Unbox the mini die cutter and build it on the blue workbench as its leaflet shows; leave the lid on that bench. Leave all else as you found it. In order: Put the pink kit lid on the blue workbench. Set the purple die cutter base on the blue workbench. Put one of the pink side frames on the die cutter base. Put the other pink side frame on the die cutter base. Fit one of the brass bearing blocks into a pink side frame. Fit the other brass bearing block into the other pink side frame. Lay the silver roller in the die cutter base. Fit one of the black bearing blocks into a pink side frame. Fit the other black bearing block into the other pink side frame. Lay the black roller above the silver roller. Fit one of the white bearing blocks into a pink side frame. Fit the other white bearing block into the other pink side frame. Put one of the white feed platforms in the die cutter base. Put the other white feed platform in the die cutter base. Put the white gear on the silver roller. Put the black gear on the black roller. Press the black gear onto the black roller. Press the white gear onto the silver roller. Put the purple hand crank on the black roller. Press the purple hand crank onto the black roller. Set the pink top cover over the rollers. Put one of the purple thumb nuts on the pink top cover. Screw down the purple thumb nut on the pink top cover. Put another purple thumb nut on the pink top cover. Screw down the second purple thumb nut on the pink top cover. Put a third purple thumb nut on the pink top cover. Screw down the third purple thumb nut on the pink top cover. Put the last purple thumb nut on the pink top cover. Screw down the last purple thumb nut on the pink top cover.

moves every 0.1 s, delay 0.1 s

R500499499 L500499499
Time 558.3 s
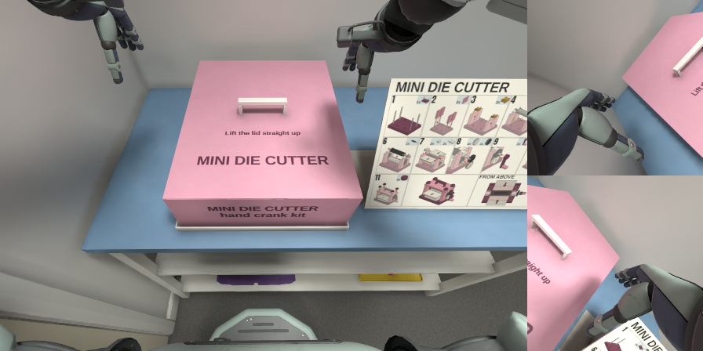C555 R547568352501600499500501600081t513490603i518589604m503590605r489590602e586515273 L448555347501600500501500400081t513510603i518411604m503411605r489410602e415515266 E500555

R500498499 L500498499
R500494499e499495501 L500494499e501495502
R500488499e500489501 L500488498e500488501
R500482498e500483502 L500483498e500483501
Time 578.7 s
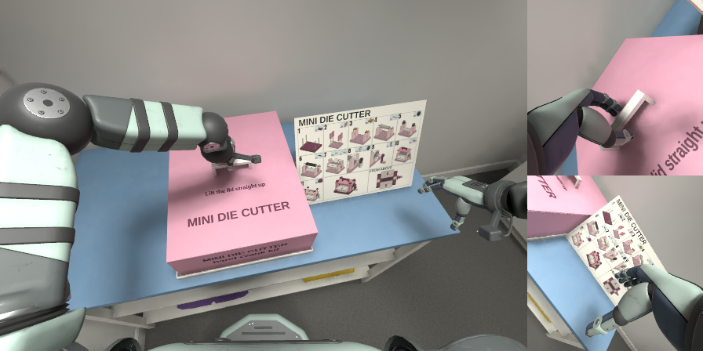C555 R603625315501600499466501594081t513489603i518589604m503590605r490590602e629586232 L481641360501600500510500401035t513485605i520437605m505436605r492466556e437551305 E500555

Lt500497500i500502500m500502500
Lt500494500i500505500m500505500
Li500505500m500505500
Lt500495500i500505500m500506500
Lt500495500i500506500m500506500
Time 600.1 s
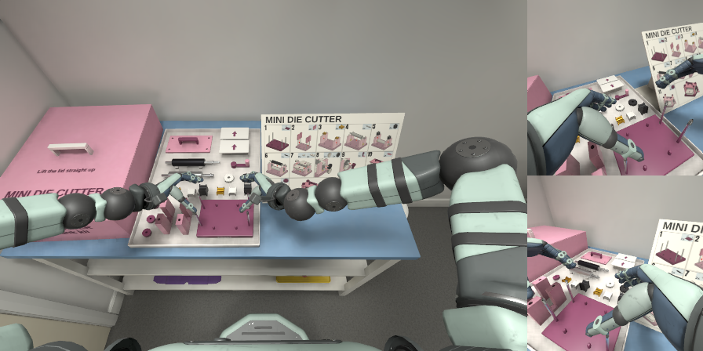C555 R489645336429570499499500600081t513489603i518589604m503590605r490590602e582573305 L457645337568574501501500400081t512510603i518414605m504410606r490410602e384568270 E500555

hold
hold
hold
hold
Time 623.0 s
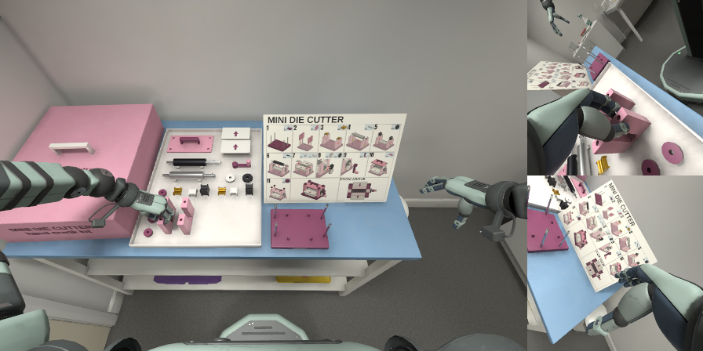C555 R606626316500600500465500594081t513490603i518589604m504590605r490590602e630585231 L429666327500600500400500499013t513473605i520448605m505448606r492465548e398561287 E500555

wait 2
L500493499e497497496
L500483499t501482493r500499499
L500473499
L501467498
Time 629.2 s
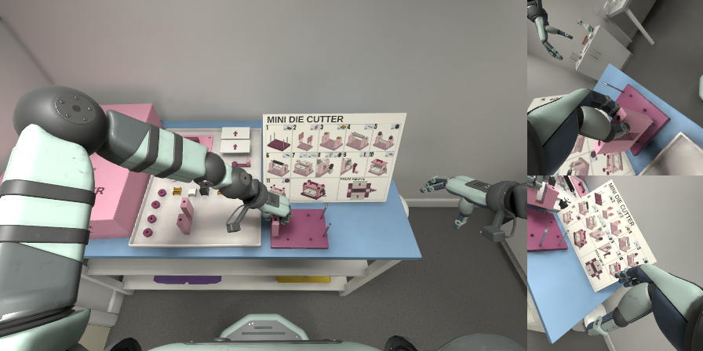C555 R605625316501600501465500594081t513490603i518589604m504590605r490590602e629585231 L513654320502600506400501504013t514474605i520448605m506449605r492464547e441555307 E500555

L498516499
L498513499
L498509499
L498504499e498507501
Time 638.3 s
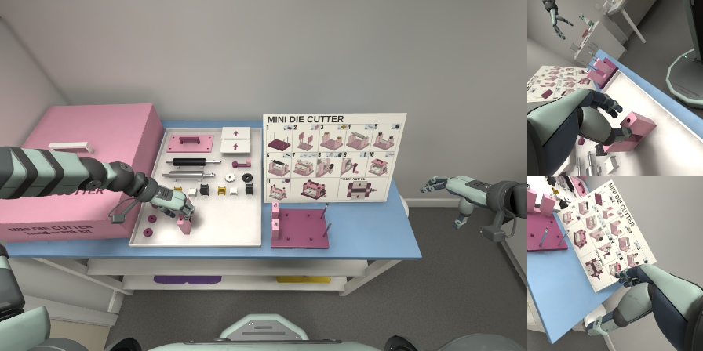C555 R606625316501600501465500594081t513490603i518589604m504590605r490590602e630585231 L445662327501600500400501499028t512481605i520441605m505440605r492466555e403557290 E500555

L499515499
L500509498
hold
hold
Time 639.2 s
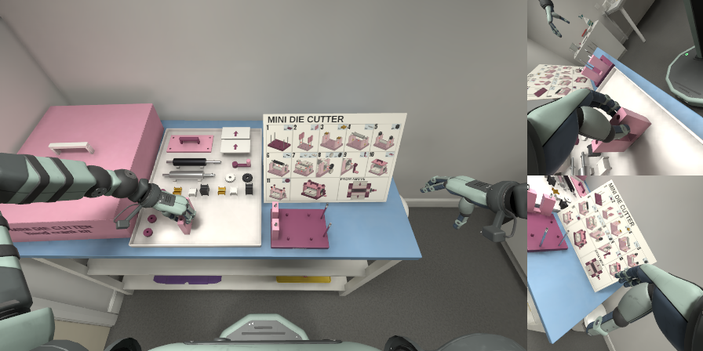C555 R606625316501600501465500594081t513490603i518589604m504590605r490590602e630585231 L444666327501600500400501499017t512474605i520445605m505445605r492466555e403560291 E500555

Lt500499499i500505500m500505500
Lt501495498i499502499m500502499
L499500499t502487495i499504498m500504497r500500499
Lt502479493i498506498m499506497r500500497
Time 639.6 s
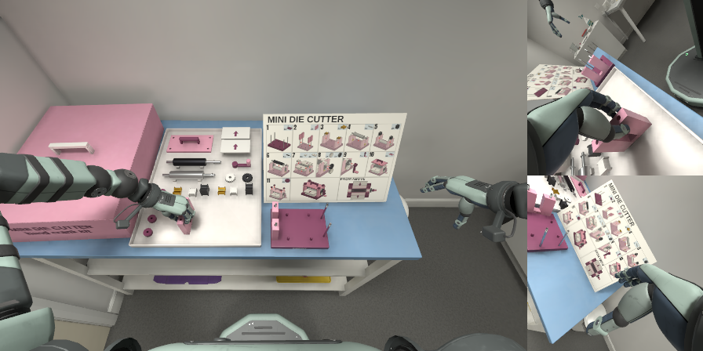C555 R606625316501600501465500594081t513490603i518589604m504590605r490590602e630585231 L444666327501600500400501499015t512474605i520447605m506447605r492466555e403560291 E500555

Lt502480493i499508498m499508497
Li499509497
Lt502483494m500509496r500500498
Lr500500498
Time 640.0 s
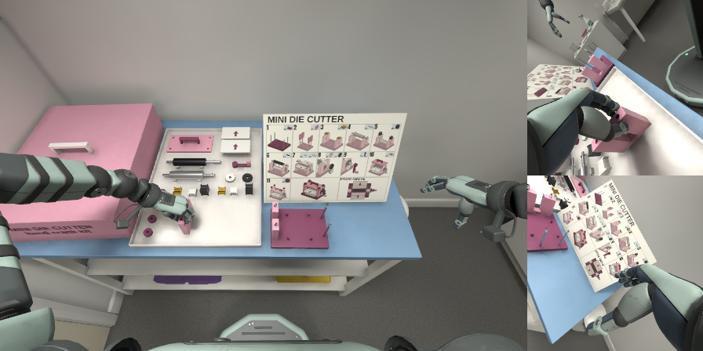C555 R606625316501600501465500594081t513490603i518589604m504590605r490590602e630585231 L444666327501600500400501499013t512472604i520446605m505446605r492466552e403560291 E500555

Lr500500498
hold
Lr500500498
L500498499
L500490499
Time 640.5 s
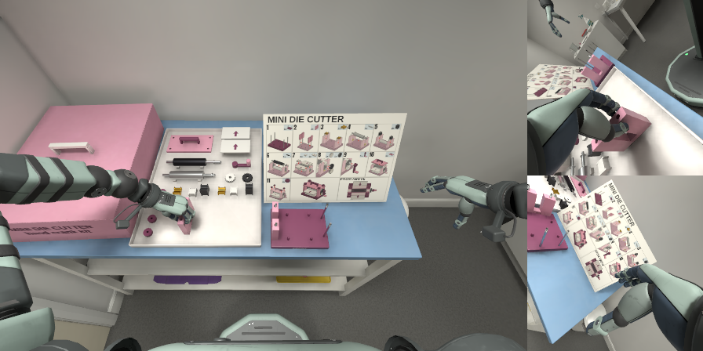C555 R606625316501600501465500594081t513490603i518589604m504590605r490590602e630585231 L444666327501600500400501499013t512472604i520447605m506447605r492466549e403560291 E500555

L501481499500499500500r500499498
L509478498500498500500
L519478497500497500500
L533478496500495500500
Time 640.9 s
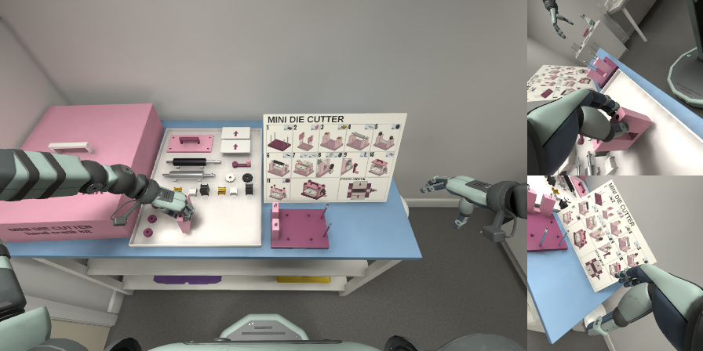C555 R606625316501600501465500594081t513490603i518589604m504590605r490590602e630585231 L447659326501600500400501497013t512472604i520447605m506447605r492465547e403553289 E500555

R500500499 L543480495500493500500r500499500e509488503
L548480495500493500500e512490506
L548480496500493500500e516489508
L548480496500492500500e519489510
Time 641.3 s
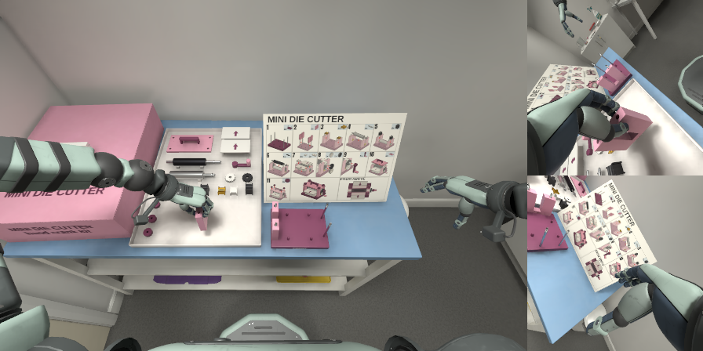C555 R606626316501600501465500594081t513490603i518589604m504590605r490590602e630585231 L466650325501600500401501488013t512472604i520447605m506447605r492464547e408548291 E500555

L547480495500492500500
L548479495501492500500
L548480495501493500500
L548480495500493500500
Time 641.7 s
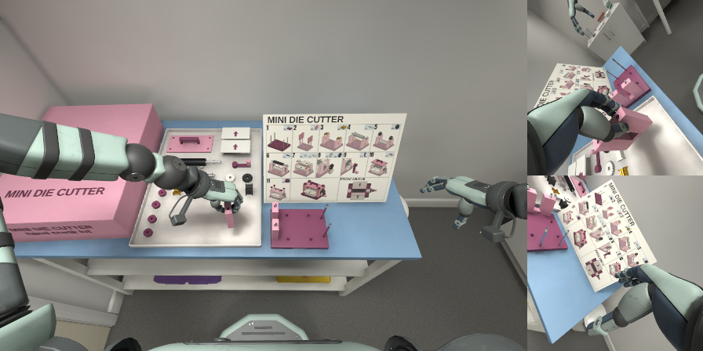C555 R606626316501600501465500594081t513490603i518589604m504590605r490590602e630585231 L487642323500600500403500476013t512472604i520447605m506447605r492464547e419543296 E500555

L547480495500492500500
L545480495501492500500
L542481496501493499500
L534485496500495499500
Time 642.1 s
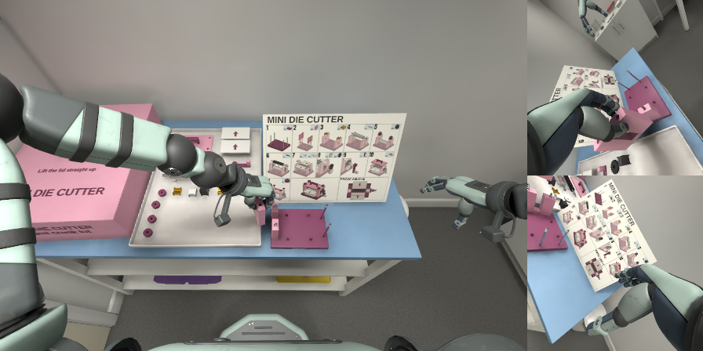C555 R605626316501600501465500594081t513490603i518589604m504590605r490590602e629585231 L507633321500600500406500466013t512472604i520447605m506447605r492464547e434536298 E500555

L524489497500496500500e521496502
L512494498
hold
hold
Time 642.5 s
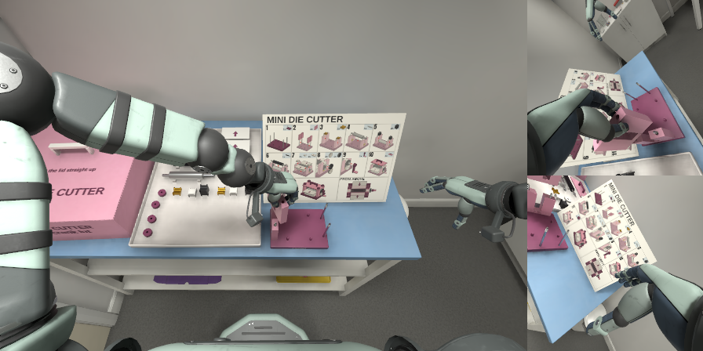C555 R605626316501600501465500594081t513490603i518589604m504590605r490590602e629585231 L516630321500600500408500461013t512472604i520447605m506447605r492464547e440535299 E500555

hold
hold
hold
B500500499
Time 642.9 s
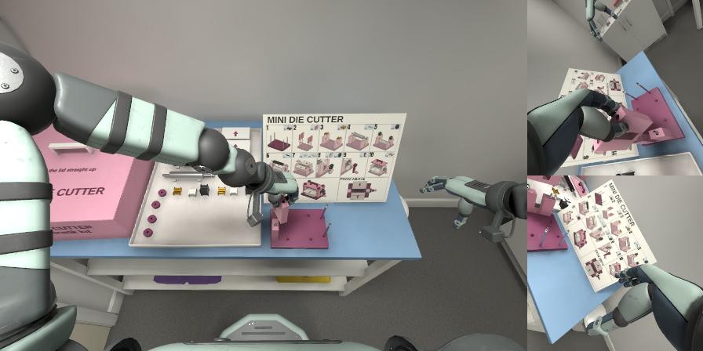C555 R605626316501600501465500594081t513490603i518589604m504590605r490590602e629585231 L516630321500600500408500461013t512472604i520447605m506447605r492464547e440535299 E500555

B502501490
B505503475
B508505459
B510507446
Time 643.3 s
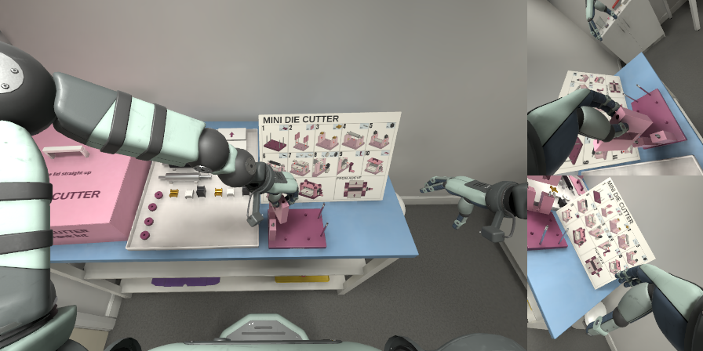C555 R605626316501600501465500594081t513490603i518589604m504590605r490590602e629585229 L516630321500600500408500461013t512472604i520447605m506447605r492464547e441535301 E500555

B512508437
B513509432
B513508432
B512508436
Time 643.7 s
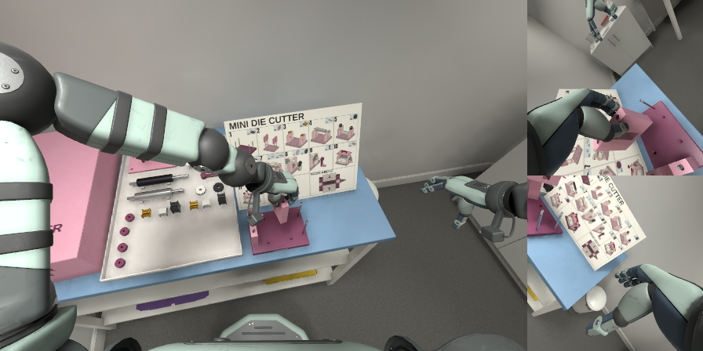C555 R605626316501600501465500594081t513490603i518589604m504590605r490590602e629585228 L516630321500600500408500461013t512472604i520447605m506447605r492464547e441535301 E500555

B511507444
B508506455
B505503471
B502501487
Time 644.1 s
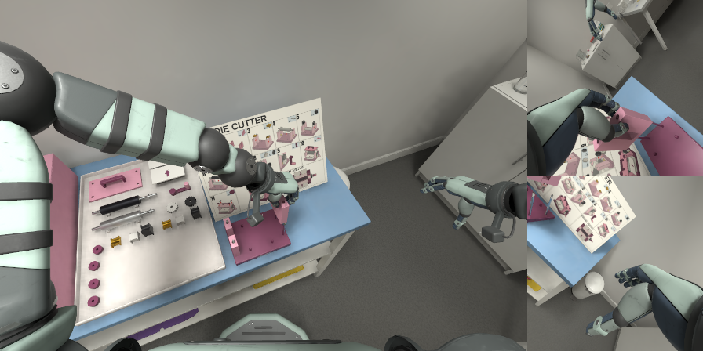C555 R605626316501600501465500594081t513490603i518589604m504590605r490590602e629585229 L516630320500600500408500461013t512472604i520447605m506447605r492464547e440535299 E500555

hold
hold
hold
hold
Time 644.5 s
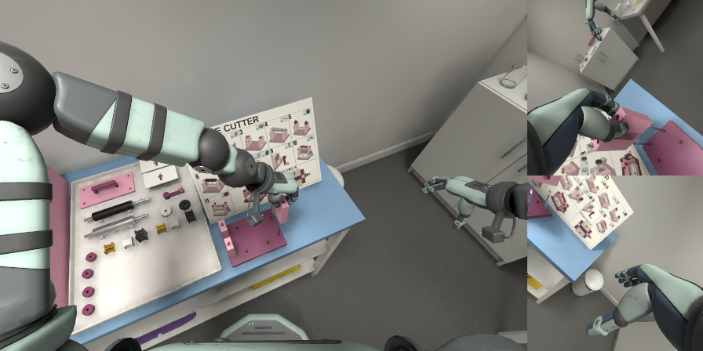C555 R605626316501600501465499594081t513490603i518589604m504590605r490590602e629585231 L516630321500600500408500461013t512472604i520447605m506447605r492464547e440535299 E500555

hold
hold
L500506500
L501512501
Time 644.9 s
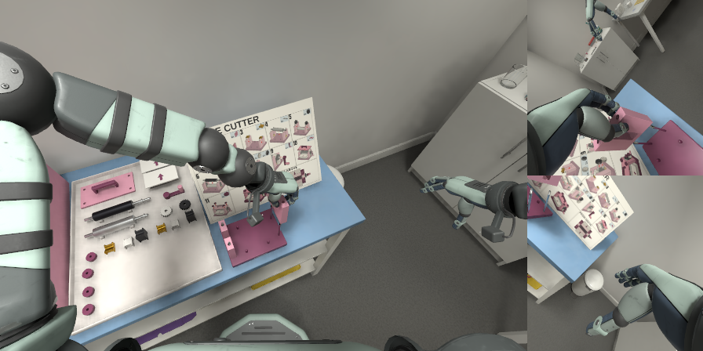C555 R605626316501600501465500594081t513490603i518589604m504590605r490590602e629585231 L516630321500600500408500461013t512472604i520447605m506447605r492464547e440536299 E500555

L500510501
hold
hold
hold
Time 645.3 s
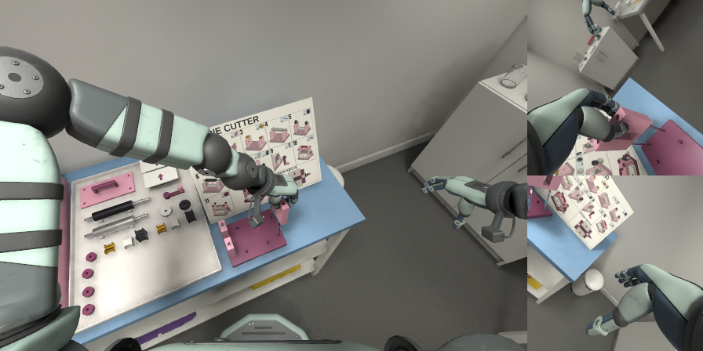C555 R605626316501600501465500594081t513490603i518589604m504590605r490590602e629585231 L516634321500600500408500461013t512472604i520447605m506447605r492464547e441538300 E500555

hold
hold
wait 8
L499500499501499500500
L499502498502499500500
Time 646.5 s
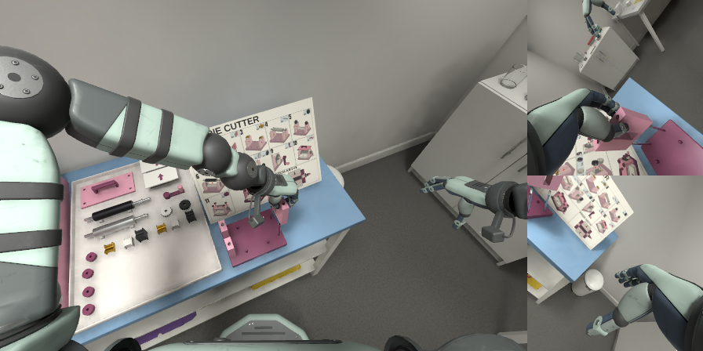C555 R605626316501600501465500594081t513490603i518589604m504590605r490590602e629585231 L516634322500600501408500461013t512472604i520447605m506447605r492464547e441538301 E500555

L498504497503500500500
L498505497503500500500
L498505497503499500500
L499504498503499500500
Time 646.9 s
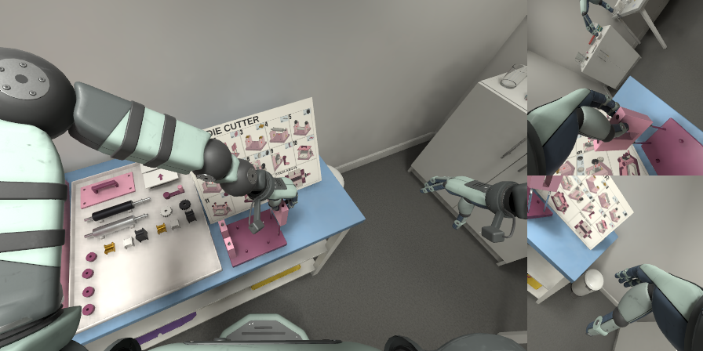C555 R605626316501600501465500594081t513490603i518589604m504590605r490590602e629585231 L516636321500600504408502460013t512472604i520447605m506447605r492464547e442539301 E500555

L499504498
L499505498501500500500
L499505499
L499504499
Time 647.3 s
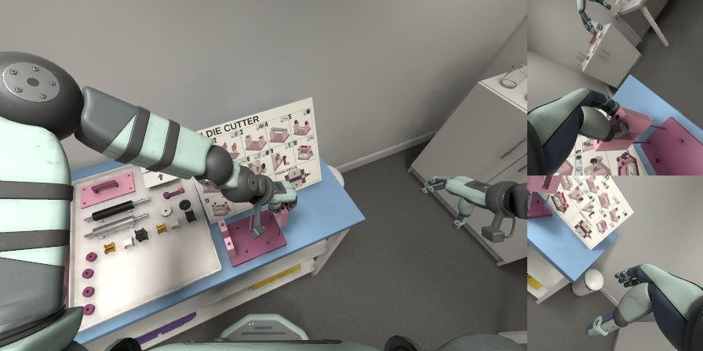C555 R605626316501600501465500594081t513490603i518589604m504590605r490590602e629585231 L516638321500600506409502460013t512472604i520447605m506447605r492464547e442540302 E500555

L498503499
hold
hold
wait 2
L499507499
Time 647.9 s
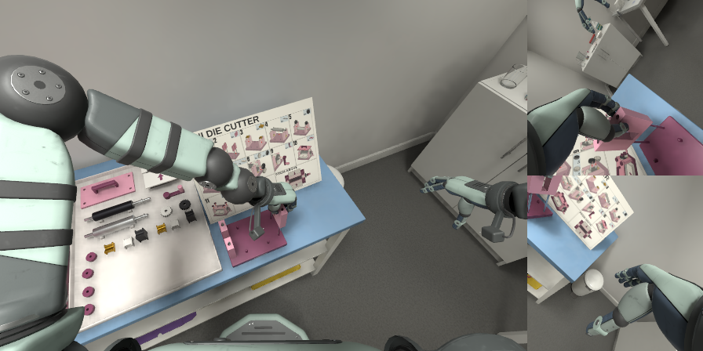C555 R605626316501600501465500594081t513490603i518589604m504590605r490590602e629585231 L516640321500600506409502460013t512472604i520447605m506447605r492464547e443541302 E500555

L499515499
L499519499
L498521500
L498523501
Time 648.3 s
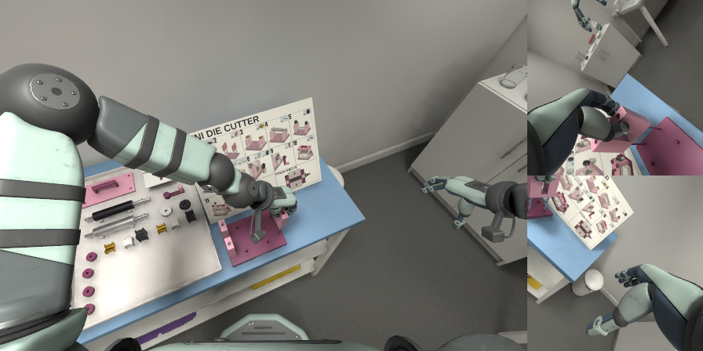C555 R605626316501600501465499594081t513490603i518589604m504590605r490590602e629585231 L516646321500600506409502459013t513472604i520447605m506447605r492464547e444547306 E500555

L499520500
L499518498
L499518497501501500500
L500517498
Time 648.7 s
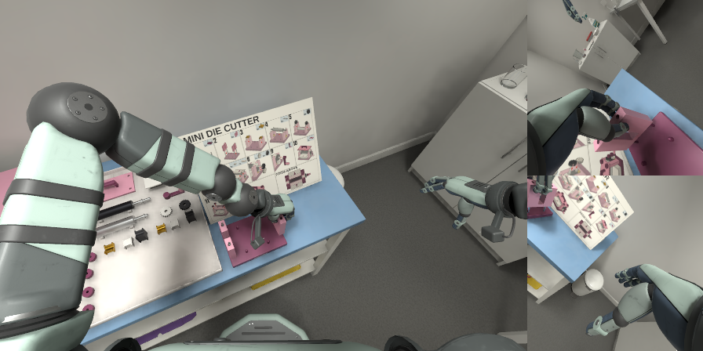C555 R605626316501600501465500594081t513490603i518589604m504590605r490590602e629585230 L516655321500600506409502459013t513472604i520447605m506447605r492464547e446554307 E500555

L499516499
L499512499
L499509499
hold
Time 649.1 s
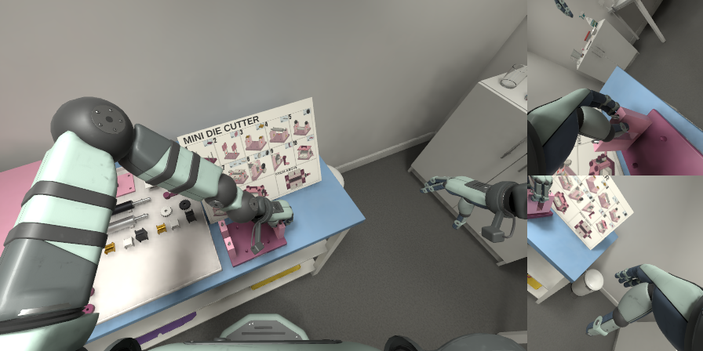C555 R605626316501600501465500594081t513490603i518589604m504590605r490590602e629585231 L516661321500600507408502460013t513472604i520447605m506447605r492464547e447559308 E500555

hold
hold
hold
L499501499t502485495i498508498
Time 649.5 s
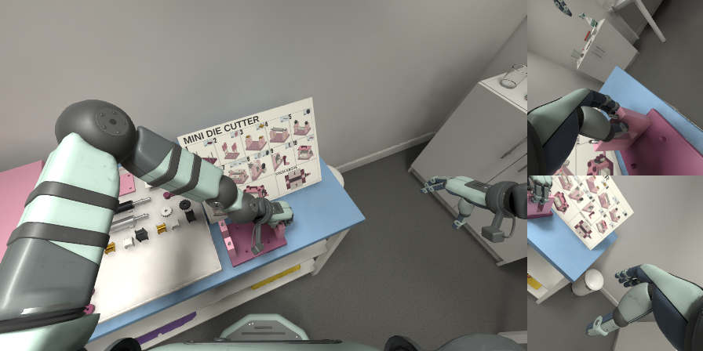C555 R605626316501600501465500594081t513490603i518589604m504590605r490590602e629585231 L516662321500600507408503460013t512472604i520447605m506447605r492464547e447559308 E500555

Lt501493498i499504499m500504498
Lt500501500i501500500m500499500
Li501499500
Li500499500m500499500
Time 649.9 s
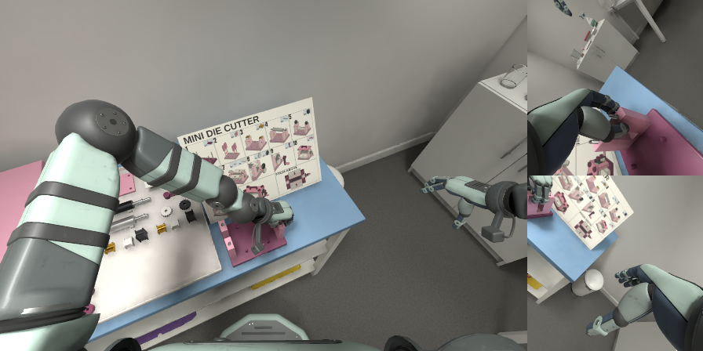C555 R605626316501600501465500594081t513490603i518589604m504590605r490590602e629585231 L516662321500600507408503460016t512474605i521446605m506446605r492464547e447559308 E500555

Lt500500499i500499500m500499500
Lt500501500i500498500m500498500
Lt500503500i500496500m500497500
Lt500503500i500497500
Lt500504500i500499500m500499500r500501502
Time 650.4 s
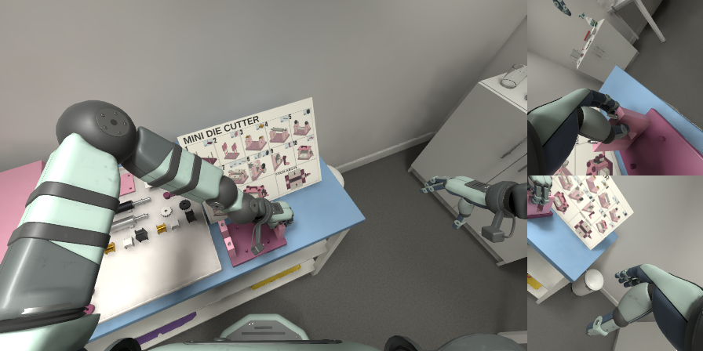C555 R605626316501600501465500594081t513490603i518589604m504590605r490590602e629585231 L516662321500600507408502460020t512476604i521443605m506443605r492464547e447559308 E500555

Lr500501504
L499491499i499501500r500502505e496496499
L499480499r500501505
L499475499t501500500r500501504
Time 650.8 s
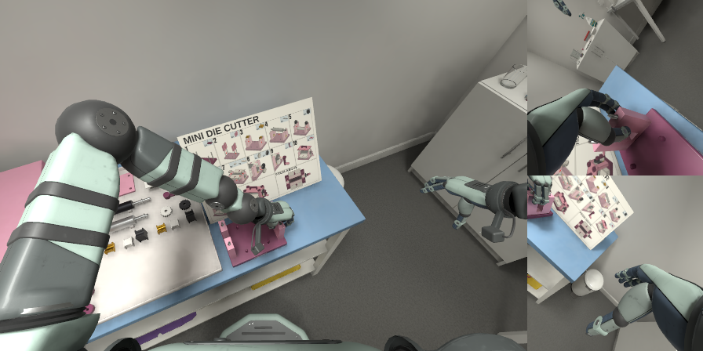C555 R605626316501600501465500594081t513490603i518589604m504590605r490590602e629585231 L516660321500600507408502460024t512479604i520443605m506442605r492466552e446557308 E500555

L499476499r500500503
L499483499
hold
hold
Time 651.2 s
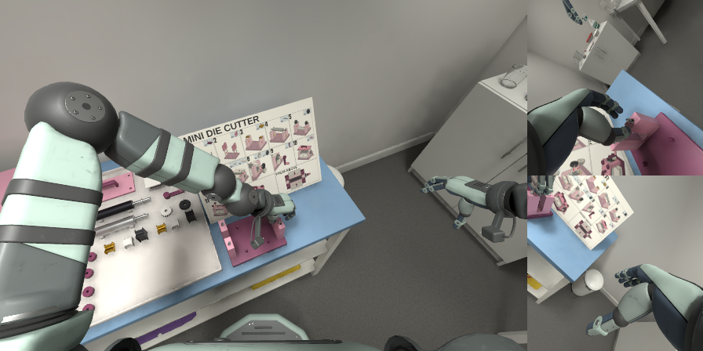C555 R605626316501600501465500594081t513490603i518589604m504590605r490590602e629585231 L516651321500600507408503460024t513479604i520443605m506442605r492466555e445551306 E500555

hold
hold
hold
hold
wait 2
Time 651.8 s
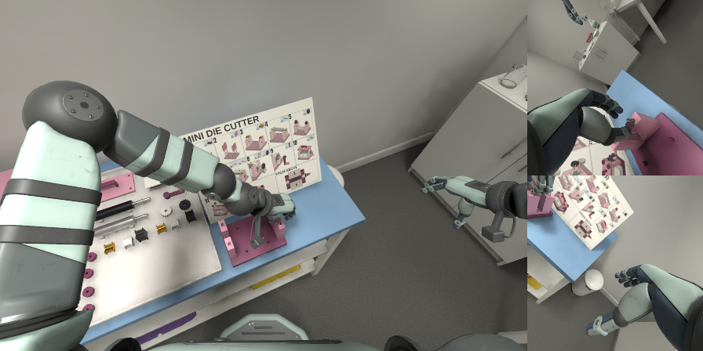C555 R605626316501600501465500594081t513490603i518589604m504590605r490590602e629585231 L516652321500600507408502460024t513479604i520443605m506442605r492466555e445551306 E500555

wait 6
Li500499500
Lt500503501i500495501m499498501r500500501
Lt500513502i500485502m499490502r500501512
Lt500524501i499476501m499479502r499494532
Lt500527498i498476499m498474500r497463545
Lt500520497i498482497m498477498r497448535
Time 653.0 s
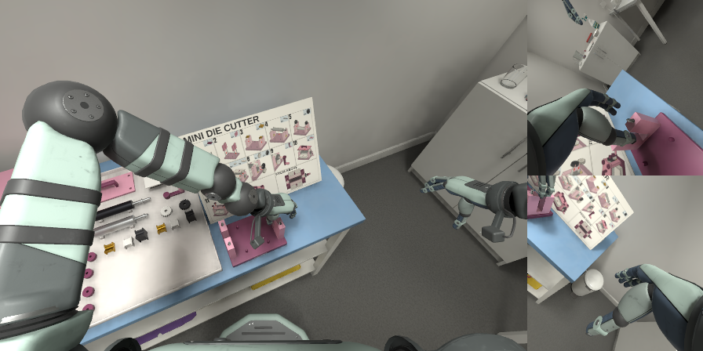C555 R605626316501600501465500594081t513490603i518589604m504590605r490590602e629585231 L516652321500600507408502460066t513500606i519420607m505424607r491461587e445551306 E500555

Lr499455516
Lr500474501
Lr500488498
hold
